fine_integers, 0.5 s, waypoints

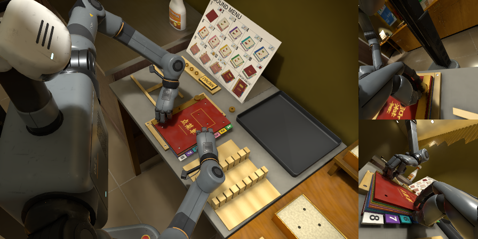R 426 262 41, 7 64 -77, 8 76 64, 12, tips 17 33 123, 25 61 125, 6 61 124, -14 61 121. L 297 384 51, 2 -1 -100, 41 91 0, 4, tips 11 -39 121, 25 -66 125, 6 -55 121, -13 -42 58. Base. Camera 262 -395 1042, 8 61 -79, 99 -13 -1
42589,26151,4101,1567,29146,10583,1178,1664,3282,12293,2479,6125,12484,560,6096,12437,-1386,6136,12077,29715,38387,5146,6554,30476,-66,443,1123,-3927,12092,2519,-6570,12540,560,-5470,12109,-1345,-4200,5773,0,0,0

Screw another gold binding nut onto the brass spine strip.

42422,26232,4181,1558,29133,10551,1095,1746,3261,12393,2459,6182,12471,560,6030,12437,-1344,6067,12074,28777,38917,6546,6090,30738,60,3875,1808,-1801,12388,2621,-7235,12439,560,-7175,12424,-1335,-3983,6595,-27,0,36
